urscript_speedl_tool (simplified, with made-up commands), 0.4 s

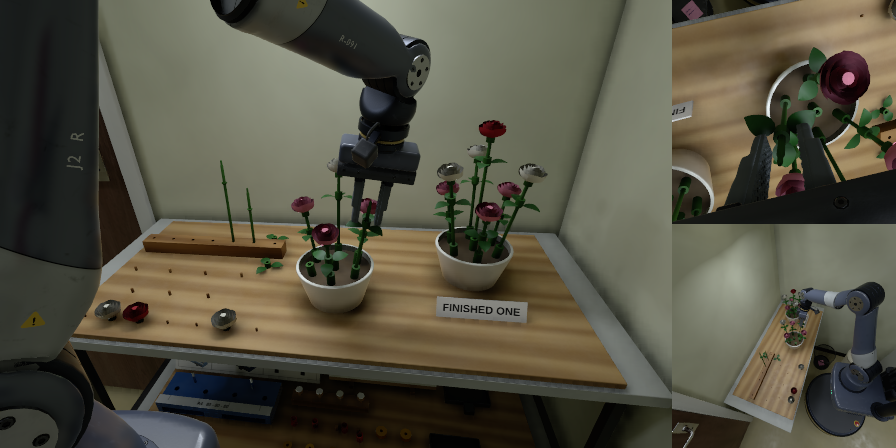R 39 269 521, -15 98 10, -99 -16 6, 25. Base. Camera 477, -2 48 88, 100 4 0

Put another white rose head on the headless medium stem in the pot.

speedl(in_tool([0.002, 0.004, -0.096, 0.00, 0.00, 0.00]), a=5)
rq_move(197)
set_base([0.000, 0.000, 0.000])
